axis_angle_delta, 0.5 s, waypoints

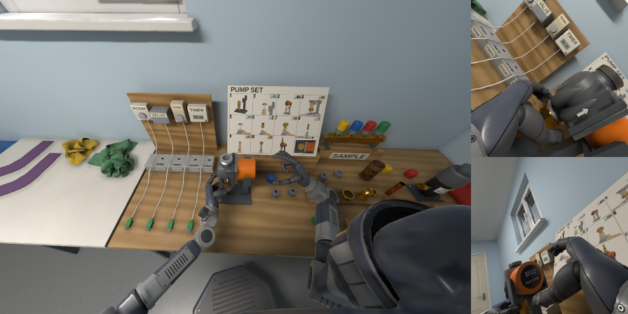R 422 -263 201, 27 96 0, 68 -19 71, 89, tips 15 -5 124, 24 99 125, 6 98 126, -10 40 66, -21 39 59. L 472 -76 133, 49 -87 0, -87 -49 1, 60, tips 15 -9 125, 24 -84 125, 6 -84 126, -10 -40 65, -22 -40 58. Base. Head -14 49. Camera 108 -20 693, 64 -16 -75, -25 -97 0

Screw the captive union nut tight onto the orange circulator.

right position: 0.0 -0.1 0.0; gripper: 8.8; thumb: 0.0 0.0 0.0; index: 0.1 0.0 0.0; middle: 0.0 0.0 0.0; ring: 0.0 0.0 0.0; little: 0.0 0.0 0.0
left position: 0.0 0.2 -0.2; rotation: -0.01 0.00 -1.00 32.7; gripper: 6.0; thumb: 0.0 0.0 0.0; index: 0.0 -0.2 0.0; middle: -0.1 0.1 0.0; ring: 0.0 0.0 0.1; little: 0.1 0.1 0.2
base: 0.0 0.0 0.0
